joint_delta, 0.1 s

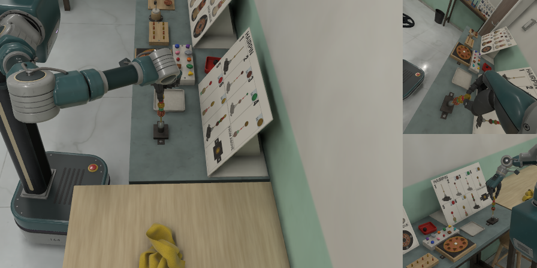R joints 125 58 -126 104 -43 60 122, 474 -162 175, -2 -2 -100, 6 100 -2, 4, tips 15 34 124, 16 60 126, 7 45 62, -10 43 56, -22 42 51. Torso joints 663. Base. Camera 560 -1099 1069, 4 66 -75, 100 4 8

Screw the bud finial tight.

R585538422596366364793496t504513495i502487495m500500500r500500500l501499501 B500500500
